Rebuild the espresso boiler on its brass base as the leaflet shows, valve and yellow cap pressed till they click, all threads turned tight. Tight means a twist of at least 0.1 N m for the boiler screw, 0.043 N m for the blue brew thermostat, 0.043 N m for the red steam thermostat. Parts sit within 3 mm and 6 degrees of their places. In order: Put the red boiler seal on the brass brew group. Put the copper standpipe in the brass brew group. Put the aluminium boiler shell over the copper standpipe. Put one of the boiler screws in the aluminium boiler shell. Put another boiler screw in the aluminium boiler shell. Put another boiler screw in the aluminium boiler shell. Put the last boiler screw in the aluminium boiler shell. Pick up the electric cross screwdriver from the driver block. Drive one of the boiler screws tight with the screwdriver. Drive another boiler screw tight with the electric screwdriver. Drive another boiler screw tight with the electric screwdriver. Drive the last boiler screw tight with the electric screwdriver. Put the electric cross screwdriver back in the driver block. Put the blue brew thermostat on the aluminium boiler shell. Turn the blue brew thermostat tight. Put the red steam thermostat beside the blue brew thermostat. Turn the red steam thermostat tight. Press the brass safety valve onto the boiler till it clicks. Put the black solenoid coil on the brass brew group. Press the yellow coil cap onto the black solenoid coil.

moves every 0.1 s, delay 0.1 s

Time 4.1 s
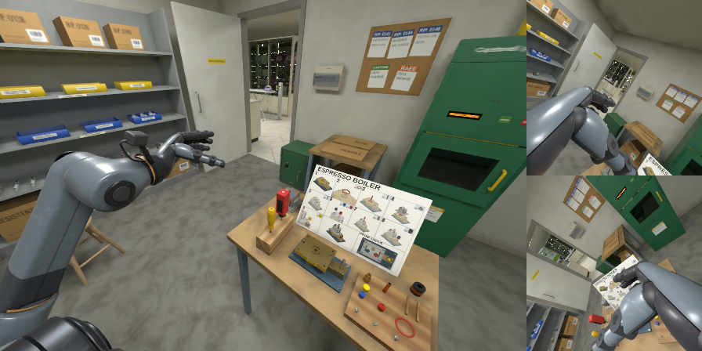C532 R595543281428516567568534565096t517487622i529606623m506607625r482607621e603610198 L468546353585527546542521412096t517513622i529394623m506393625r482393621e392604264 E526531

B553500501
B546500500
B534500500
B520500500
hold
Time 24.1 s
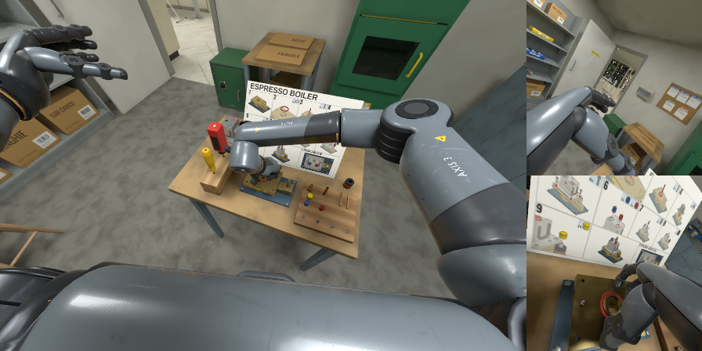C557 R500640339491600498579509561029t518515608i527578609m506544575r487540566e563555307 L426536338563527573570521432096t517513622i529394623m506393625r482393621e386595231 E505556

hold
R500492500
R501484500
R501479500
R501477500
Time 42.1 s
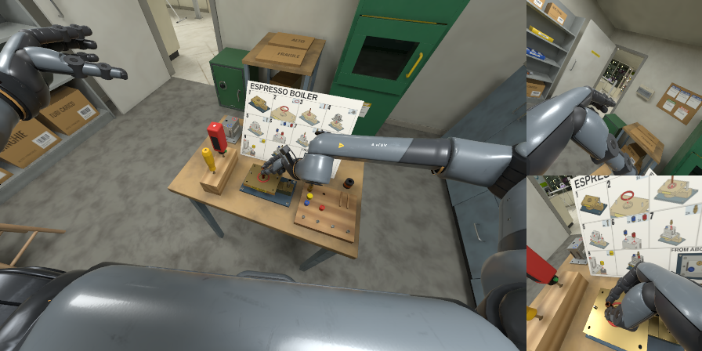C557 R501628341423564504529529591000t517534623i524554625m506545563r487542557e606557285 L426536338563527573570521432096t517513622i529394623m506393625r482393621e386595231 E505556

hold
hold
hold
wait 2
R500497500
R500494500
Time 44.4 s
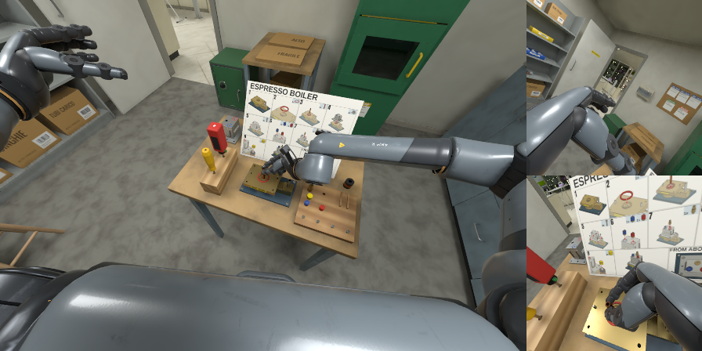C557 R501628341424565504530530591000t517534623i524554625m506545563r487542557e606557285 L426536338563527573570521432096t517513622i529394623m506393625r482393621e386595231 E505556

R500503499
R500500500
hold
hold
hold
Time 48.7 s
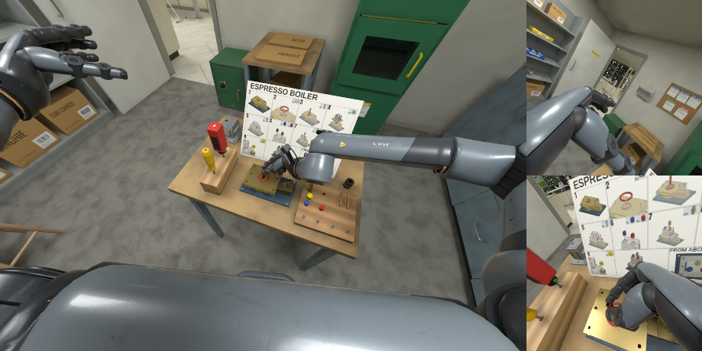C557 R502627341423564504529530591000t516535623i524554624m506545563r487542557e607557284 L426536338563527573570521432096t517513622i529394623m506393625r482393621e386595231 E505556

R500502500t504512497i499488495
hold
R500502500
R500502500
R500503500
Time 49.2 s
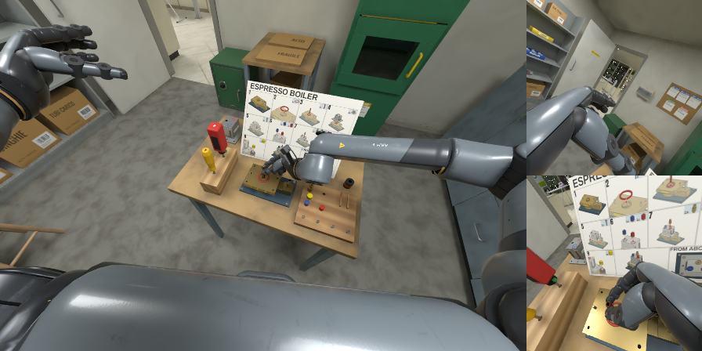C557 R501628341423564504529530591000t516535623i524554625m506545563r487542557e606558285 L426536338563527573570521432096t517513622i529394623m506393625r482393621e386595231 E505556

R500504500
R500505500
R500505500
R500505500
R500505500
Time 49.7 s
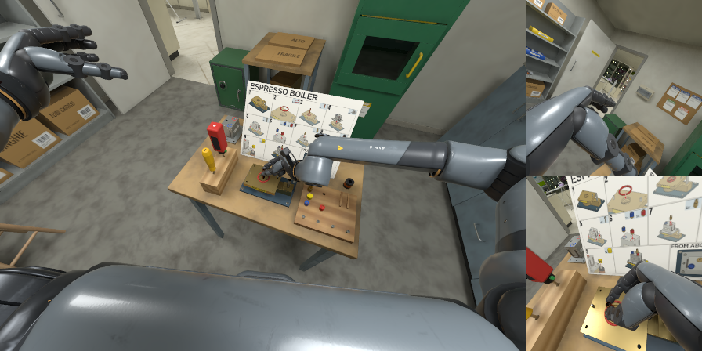C557 R501631341423564504529530591000t516535623i524554625m506545563r487542557e606559285 L426536338563527573570521432096t517513622i529394623m506393625r482393621e386595231 E505556

R500504499
hold
R500500500
hold
R500500500
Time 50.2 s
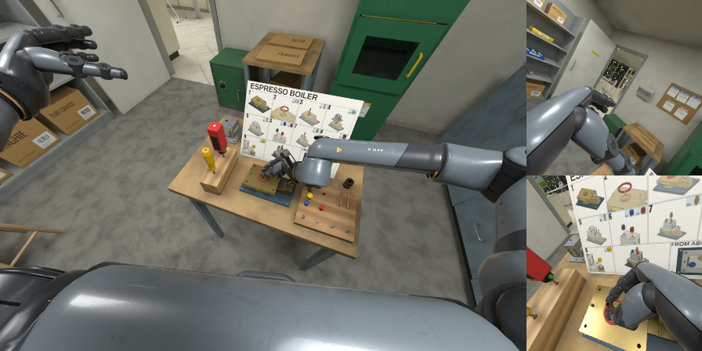C557 R501632341423564504529530591000t516535623i524554625m506545563r487542557e606560285 L426536338563527573570521432096t517513622i529394623m506393625r482393621e386595231 E505556

hold
hold
hold
Rt502508498i499492497
Rt501502499i500498499
Rt500499500i500501500
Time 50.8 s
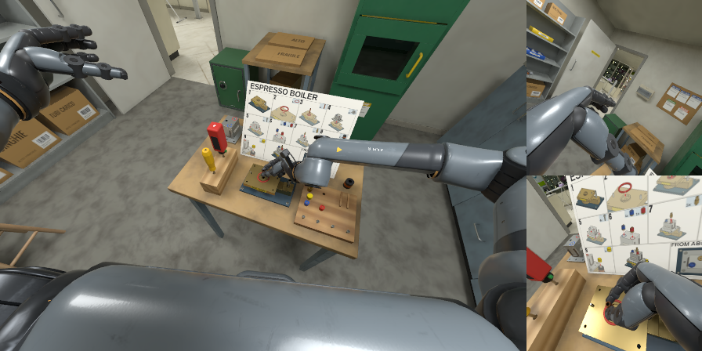C557 R501632341423564504529530591000t516535623i524554625m506545563r487542557e606560285 L426536338563527573570521432096t517513622i529394623m506393625r482393621e386595231 E505556

Rt500499500i500501500
Rt500498500i500502500
Rt500498500i500502500
Rt501494500i501507500m500499503r500499502
Rt501496500m500500506r500499505
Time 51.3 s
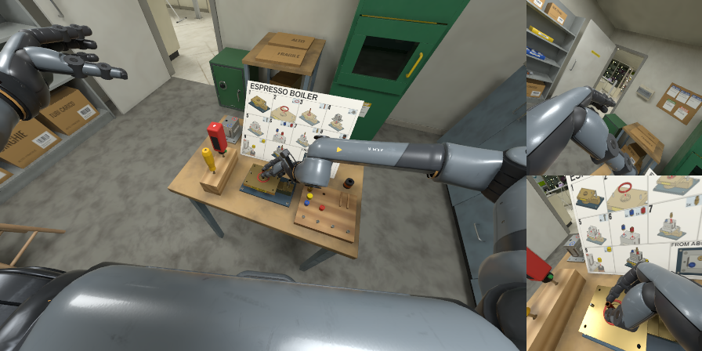C557 R501632341423564504529530591002t516532623i524557625m506545563r487542557e606560285 L426536338563527573570521432096t517513622i529394623m506393625r482393621e386595231 E505556

Rt500498500m500500507r500499505
Rm500500506r500499506
Rm500500505r500499505
Rm500499504
Rr500500502
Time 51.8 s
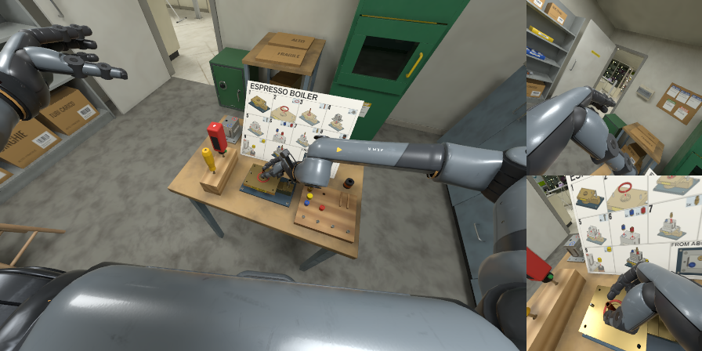C557 R501632341423564504529530591009t516529623i525563625m506544572r487540564e606560285 L426536338563527573570521432096t517513622i529394623m506393625r482393621e386595231 E505556

Rm500500502r500500501
Rm500500501
hold
Lr500504501
Lr502523500
Lr505557482
Lr505560457
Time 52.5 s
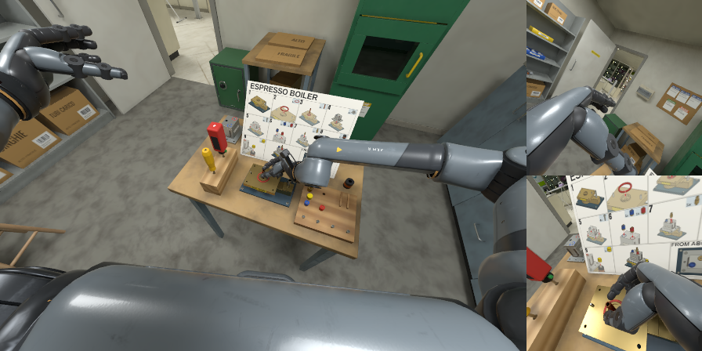C557 R501632341423564504529530591008t516529623i525563625m506544575r487540566e606560285 L426536338563527573570521432096t517513622i529394623m506393625r483408622e386595231 E505556

Lr503540451
hold
Lr500502487
Lr500501494
Lr500499495e498496497
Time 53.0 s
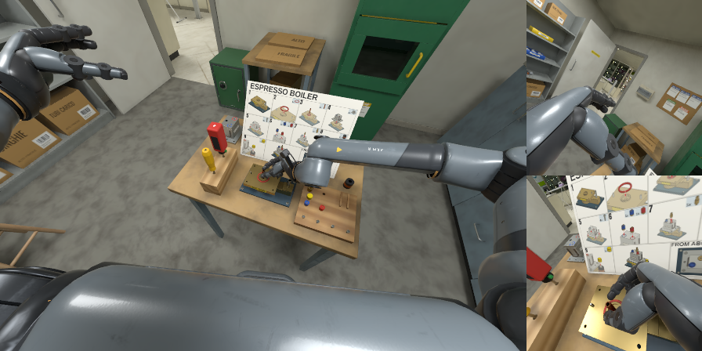C557 R501632341423564504529530591008t516529623i525563625m506544575r487540566e606560285 L426536338563527573570521432096t517513622i529394623m506393625r487461571e386595231 E505556

Le491485487
Le486473479
Le486468477
Le488468479
Le490467480
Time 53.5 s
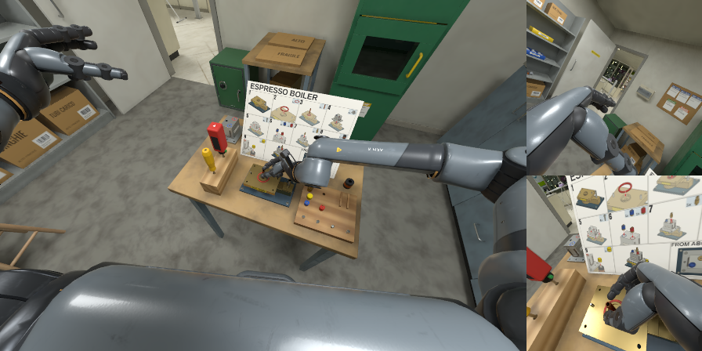C557 R501632341423564504529530591008t516529623i525563625m506544575r487540566e606560285 L426536338563527573570521432096t517513622i529394623m506393625r487459567e381585224 E505556

Le492467482
Rt501500500 Le495474487
hold
hold
hold
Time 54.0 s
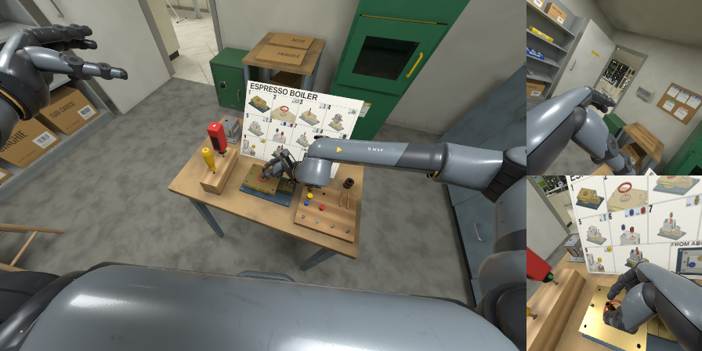C557 R501632341423564504529530591008t517529623i525563625m506544575r487540566e606560285 L426536338563527573570521432096t517513622i529394623m506393625r487459567e378571216 E505556

hold
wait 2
Le502510505
Le504518510
Le504518510
Re504515492
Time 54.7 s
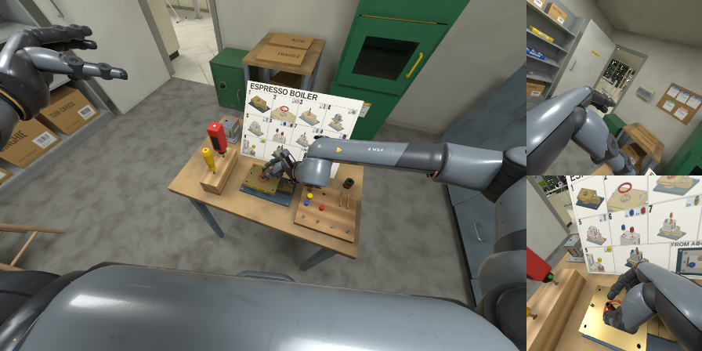C557 R501632341423564504529530591008t517529623i525563625m506544575r487540566e606560285 L426536338563527573570521432096t517513622i529394623m506393625r487459567e378576218 E505556

Re507529484
R500500499e506534481
R500499500501500500500e503534481
Re500535480
R499500500e498535479
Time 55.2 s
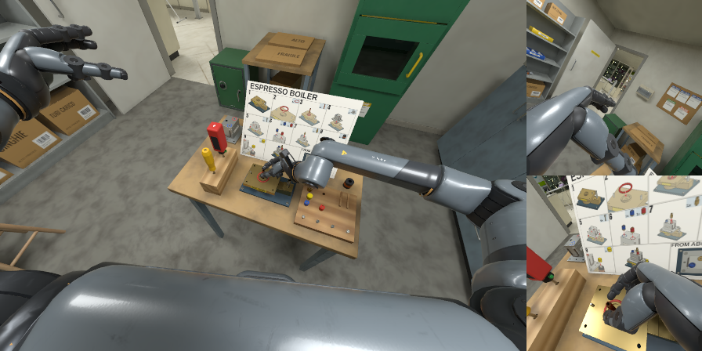C557 R501632341424564504529530591008t517529623i525563625m506544575r487540566e608574277 L426536338563527573570521432096t517513622i529394623m506393625r487459567e379578219 E505556

R499500500e495536478
Re492536477
Re488536476
R499500500e485536475
Re481536475
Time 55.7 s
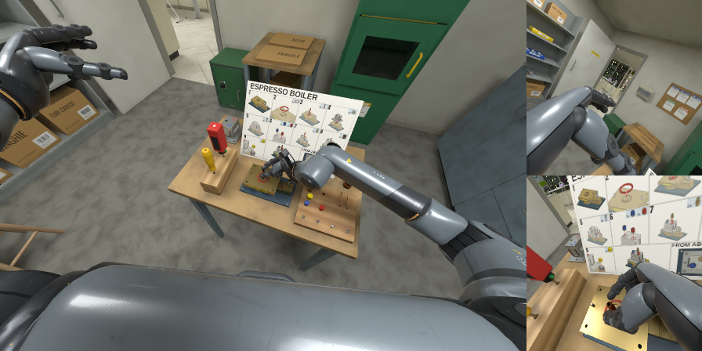C557 R502632341424564504529530591008t517529623i525563625m506544575r487540566e604593265 L426536338563527573570521432096t517513622i529394623m506393625r487459567e379578219 E505556

R499500500e477535474
R499499500501500500500e473533474
R499499500e470530474 Lt500499500i500501500m500501500
R505493500e485515485 L502506507499499501500t500494502i499506501m500507500
R512484500e504499496 L505514516497498501500t500490502i499508501m500511500
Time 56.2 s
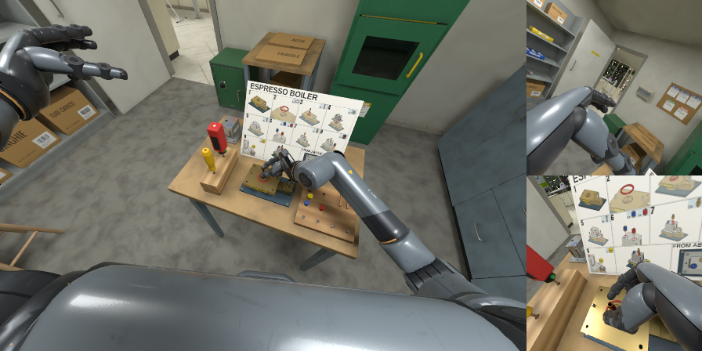C557 R502632341423564503529530591008t517529623i525563625m506544575r487540566e591611252 L426537338563527573570521432096t517513622i529395624m506394625r487459567e379578219 E505556

R523476499501500500500 L509524527495497503500t500490503i499507502m500505501r500500499
R534473498502500500500 L512531536493495505500t500501500i500501500m500501500r500501500
R543473497503499500500e528484485 L514535541491494505500t500498500i500503500m500503500e487476545
R549473495503499500500e528482479 L515537544489493506500t500487502i500506501m500508500r500500499e490472555
R546477495503499500500e525483478 L514534541489493506500t500501500i500499500m500500499r500499500e494466553
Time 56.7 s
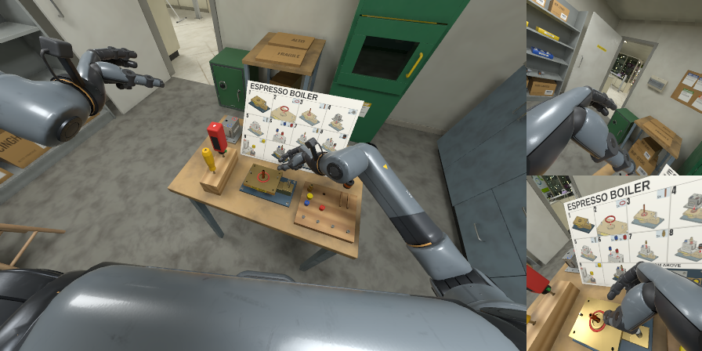C557 R519618339424564506529526592008t517529623i525563625m506544575r487540566e600606247 L432552356555540573573518435085t517504624i528404625m506403625r487460567e374569234 E505556

R538482496503499500500e519485481 L511527534490493505500t500500499i500499500m500500499e499463546
R533484496503499500500e515487483 L509523529491494505500t500487500i500507500m500508499r500500499
R532484496503499499500e513488482 L507522529491494504500t500501498i500501499m500501500r500500501
R534484496504499499500e511488481 L507524530490493504500t500493500i500504500m500505500r500500499
R536484496504499500500e510488479 L510526531490494504500t500509498i500496499m500495500r500500501
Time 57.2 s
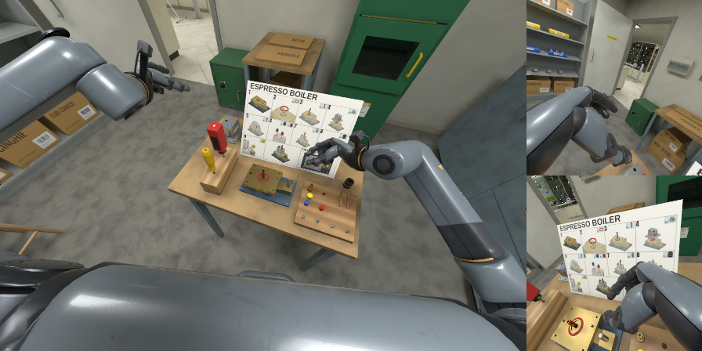C557 R540608337425565509528520594008t517529623i525563625m506544575r487540566e610598236 L437567374542557570580514441071t517495625i528408625m506408624r487460566e374554260 E505556

R540482493504499500500e508489476 L515531534488494504500t500505499m500497500
R546478489505498499500e506490472 L518538536486492505500
R550476485505498499500e504491470 L522545535485492505500
R551475482505499500500e500494470 L524549532485492505500
R550475480505499500500e495500473 L523551528486492504500e540506540
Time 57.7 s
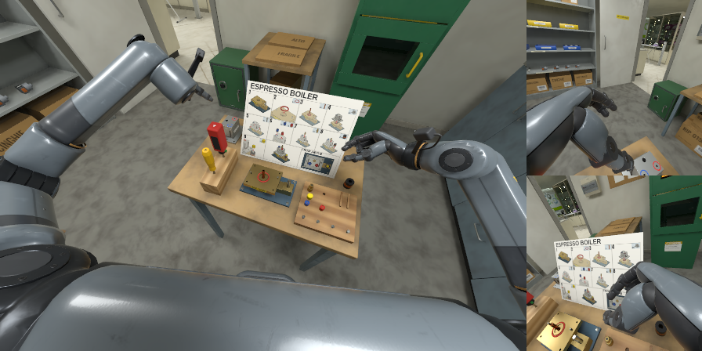C557 R564596331425565513526511596008t517529623i525563625m506544575r487540566e615592221 L445589393528577558586507450080t517501623i528405625m506405624r487460567e389569287 E505556

R548475479505498500500e491505480 L522553525487492503500e537491537
R546477480504498499500e493504485 L519552523488493502500e538487534
R542479482503499499500 L517549522489494501500e539489529
R537482485503499500500 L514543519491495501500e538494523
R531485488 L511535515494496501500e534498517
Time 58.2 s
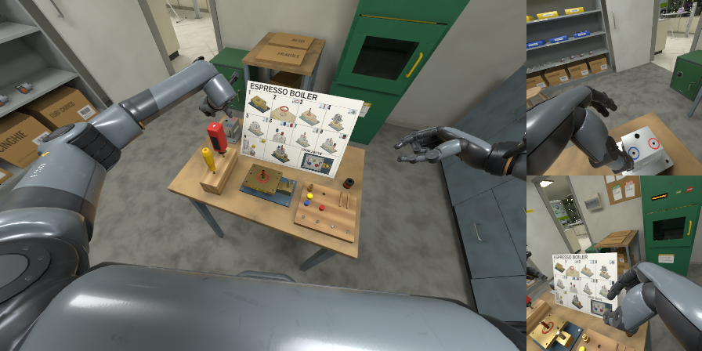C557 R589583320426565517524502597008t517529623i525563625m506544575r487540566e612593210 L455617406517589542592501461080t517501623i528405625m506405624r487460567e411567306 E505556

R524488490501499500500 L508528511496498500500e527500512
R516491492 L505520508
R510494495 L503513505
R504498498500500500500
R500500500 L500501500
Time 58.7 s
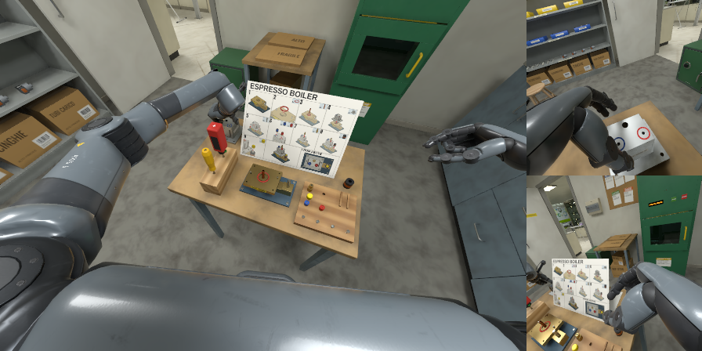C557 R599578316426564518523500597008t517529623i525563625m506544575r487540566e612591209 L459629411515591538593500463080t517501623i528405625m506405624r487460567e423567312 E505556

hold
L500500500
L501504502
L502511505500499500500e511498504
L503517508e516498504
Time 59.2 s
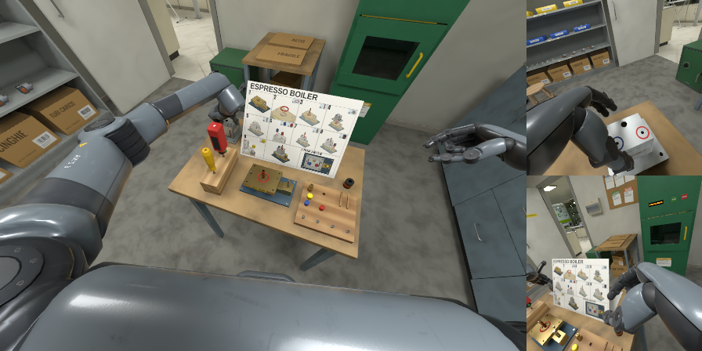C557 R599578316426564518523500597008t517529623i525563625m506544575r487540566e612591209 L459630411515591538593500463080t517501623i528405625m506405624r487460567e424568312 E505556

L504518509
L503517508
L502514506
L501509504
hold
